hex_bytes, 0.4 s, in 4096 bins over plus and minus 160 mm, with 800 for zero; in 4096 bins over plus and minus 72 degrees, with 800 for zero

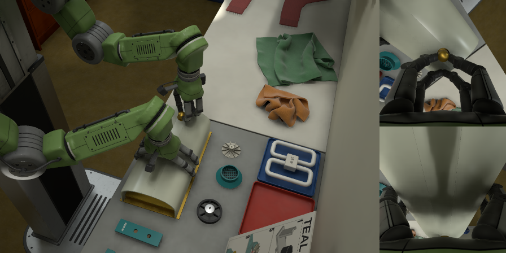R -53 879 601, 7 98 19, -95 1 33, 126, tips 18 -85 139, 18 84 139, -18 83 140, -18 -83 140. L 8 818 733, 0 100 0, -40 0 92, 14, tips 18 15 146, 18 -14 146, -18 -5 145, -18 5 145. Base. Camera 1704, 1 77 64, 100 -2 0

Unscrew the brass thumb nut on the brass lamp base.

80080080080080080000080080080080080080080080080080080080084F8AA7FF800802278FFF800800800800800800800800800800800800800800800
